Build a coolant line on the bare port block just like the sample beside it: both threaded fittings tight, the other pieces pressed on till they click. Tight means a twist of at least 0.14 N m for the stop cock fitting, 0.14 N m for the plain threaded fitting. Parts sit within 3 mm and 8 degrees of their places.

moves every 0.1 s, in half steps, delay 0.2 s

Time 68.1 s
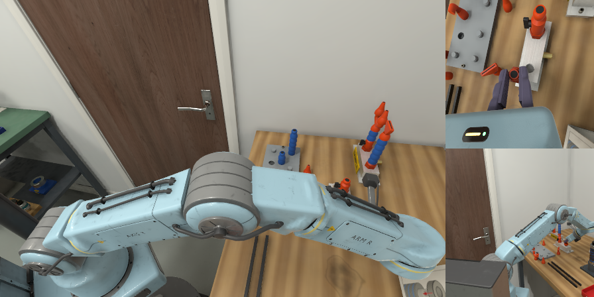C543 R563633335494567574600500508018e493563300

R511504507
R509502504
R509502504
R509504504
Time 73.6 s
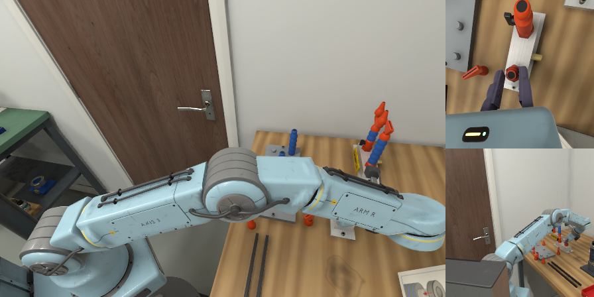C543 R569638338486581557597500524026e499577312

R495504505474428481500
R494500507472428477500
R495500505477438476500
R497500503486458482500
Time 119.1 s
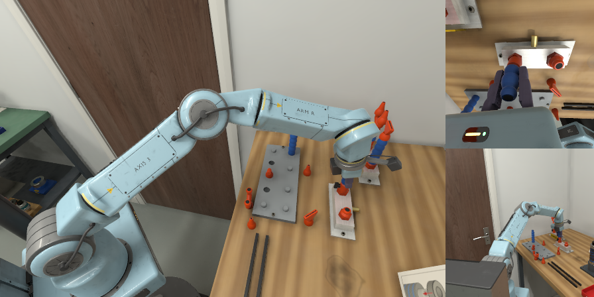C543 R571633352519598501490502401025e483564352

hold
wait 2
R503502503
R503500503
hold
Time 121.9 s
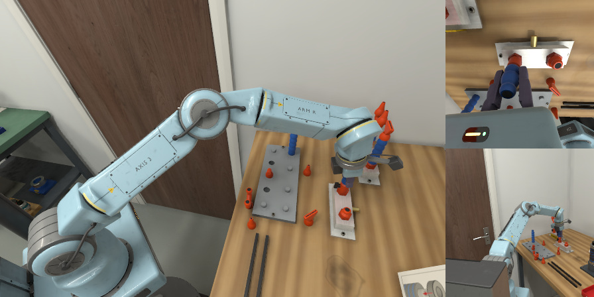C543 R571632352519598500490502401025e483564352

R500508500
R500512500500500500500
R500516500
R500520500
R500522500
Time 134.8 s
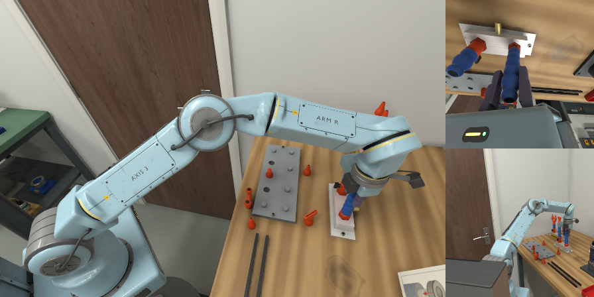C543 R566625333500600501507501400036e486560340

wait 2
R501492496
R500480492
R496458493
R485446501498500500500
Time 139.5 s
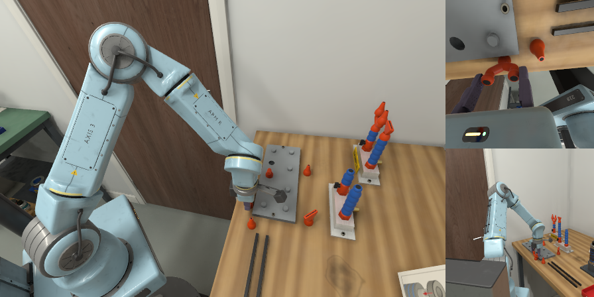C543 R500643346500600499482499402062e447532362

R577430504500504500500
R594438503500504500500
R598442504500504500500
R601446505500506500500
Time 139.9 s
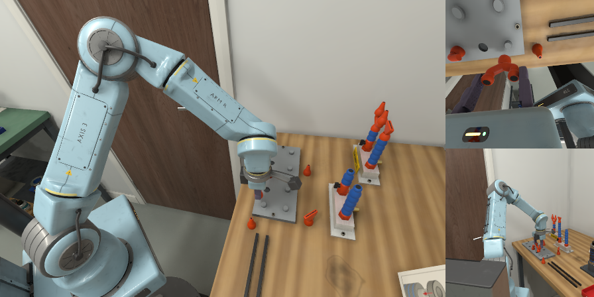C543 R513628346500600500480500402062e449531360

R601450505500506500500
R606454504500506500500
R604458504
R593466505500504500500
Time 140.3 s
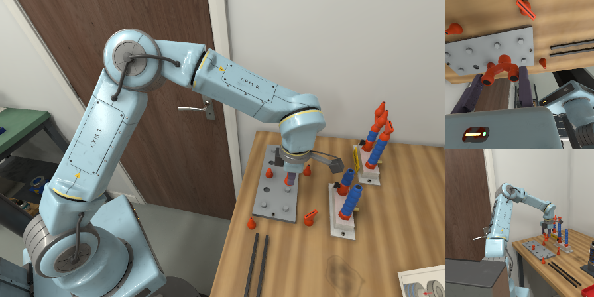C543 R536616348500600500476500403062e462539356

R585470506
R577478504500502498500
R571486504500502498500
R561494504
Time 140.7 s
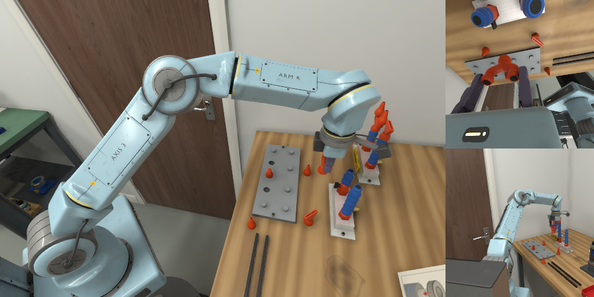C543 R556608349499600500474499404062e477551348

R534498502
hold
hold
hold
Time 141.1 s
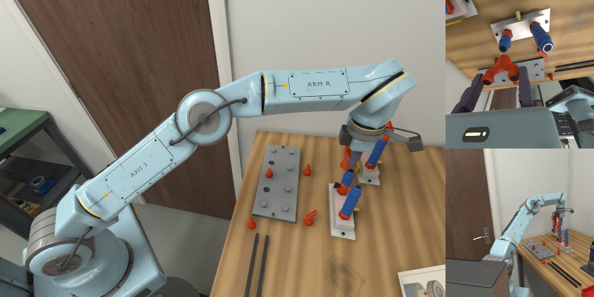C543 R566607349500600500473499404062e485559342

R513506499
R519512496
R518518494
R511516496
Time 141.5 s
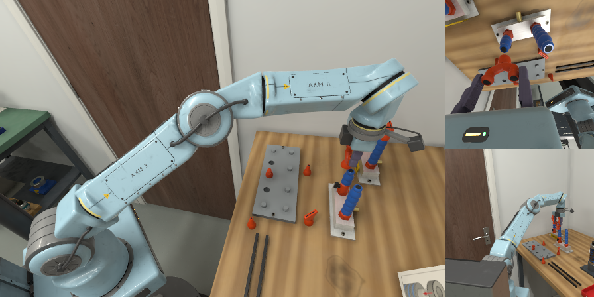C543 R567607349500600500473500404062e487562341

R504510499
R502510499
R500508500
R500510500
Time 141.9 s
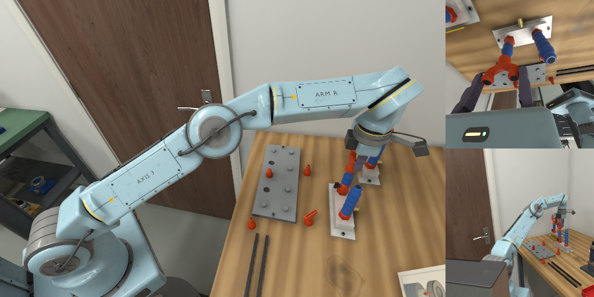C543 R569610348500600500473500404062e489565340

R500512502
R500514502
hold
hold
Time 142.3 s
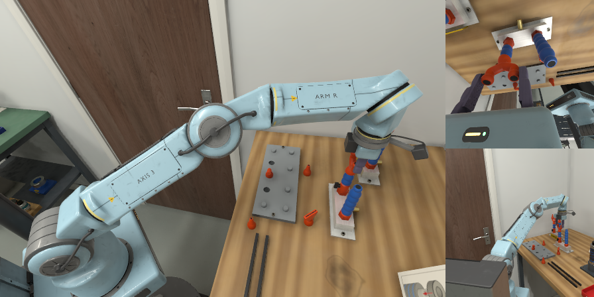C543 R569613348500600499473499404062e489565341

hold
R500504502
R500506502
R500508502
R500512502
R501514502
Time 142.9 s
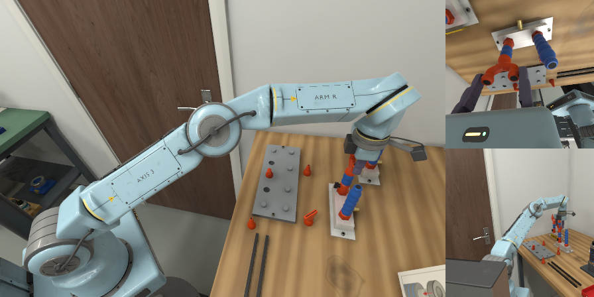C543 R569613348500600500473500404062e488565341

R501516502
R501518502
R500520502
R501524502
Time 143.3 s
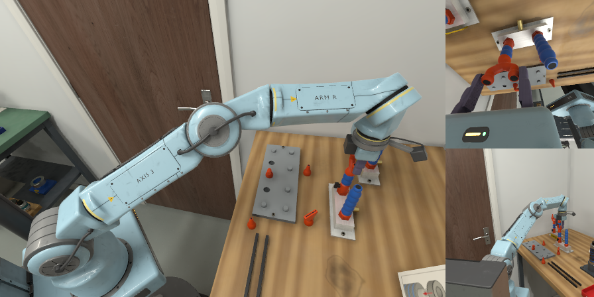C543 R569613348501600500473501404062e488565341

R501526502
R501528502
hold
R500530502
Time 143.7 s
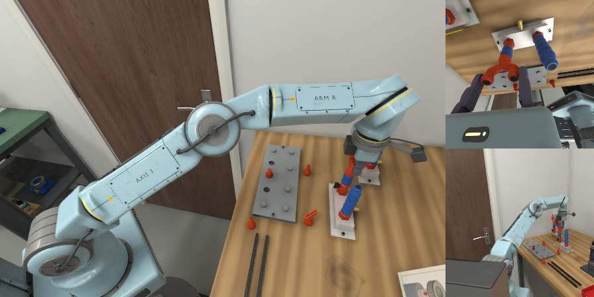C543 R569613348501600501473501404062e488564341

R500532502
R500534502
R504502501500500500500
R501502502497500503500
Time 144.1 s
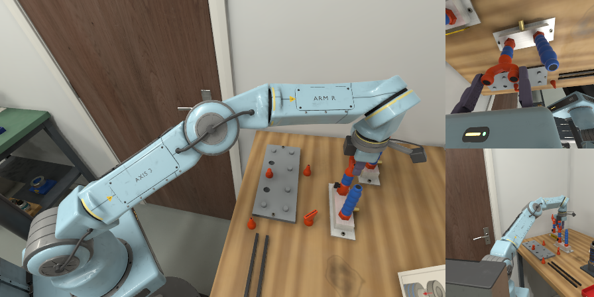C543 R569614348502600502473503404062e488564341

hold
hold
hold
hold
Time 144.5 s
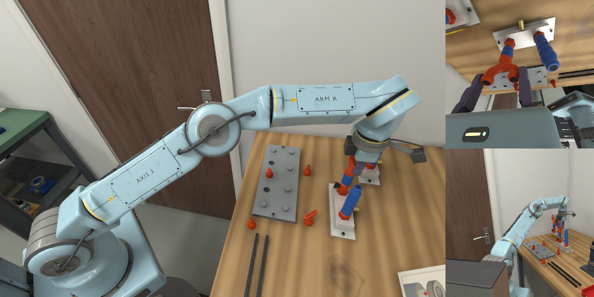C543 R570614348501600502473502404062e488565341

R500502502496500501500
R500498502
R498496501
hold
hold
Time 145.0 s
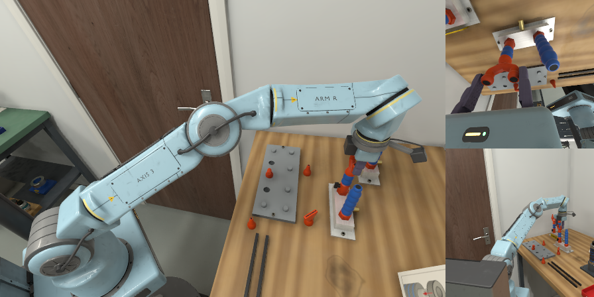C543 R570614348501600502473502404062e488564341

R500500500500500500500
hold
hold
hold
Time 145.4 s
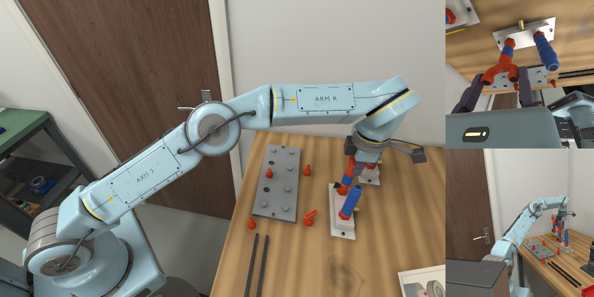C543 R570614348501600502473502404062e488564341

R500500500500500500500
hold
hold
hold
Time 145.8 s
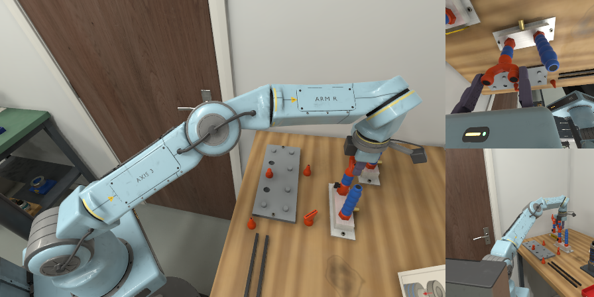C543 R570614348501600502473503404062e488564341

R500500500500500500510
hold
hold
hold
hold
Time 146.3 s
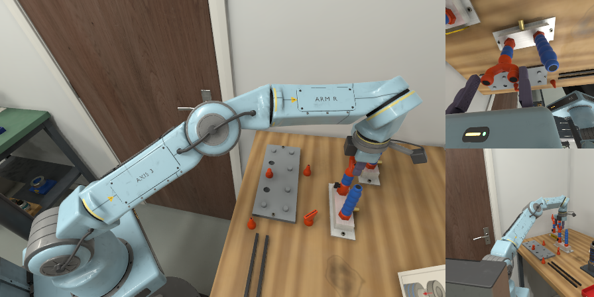C543 R570614348501600502473503404072e488564341

hold
R499490498498500501500
R497478497494500501500
R492458508494498501500
R483444527494496499500
R471446555497492497500
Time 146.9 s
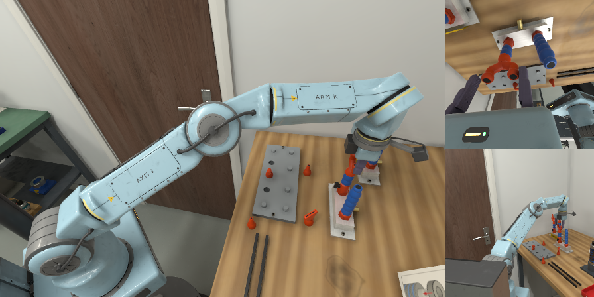C543 R569610348500600500473500404072e488563341

R456460582497486493500
R452500589498482491500
R451536585498482489460
R461572569498480489460
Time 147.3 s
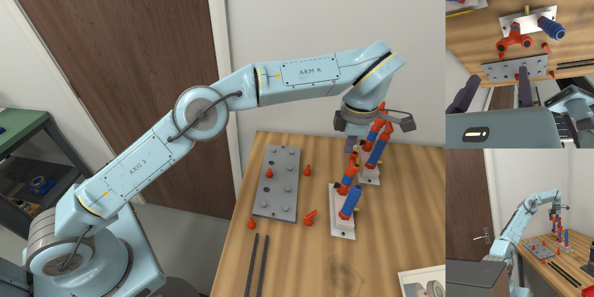C543 R562601361504600497481498402072e478555352

R472594551498480489460
R483608531500482492468
R490610518500484492500
R494598509499488494500
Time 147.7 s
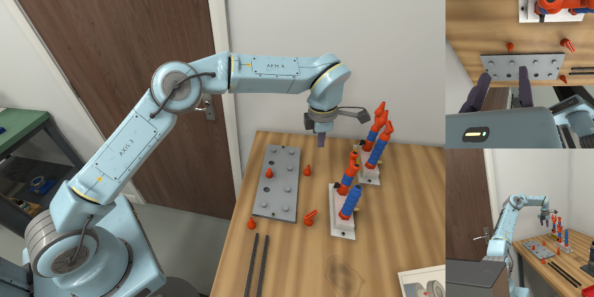C543 R554618375512599498495498400038e468555366

R497574505501494496500
R500542500500498498500
R500516500
hold
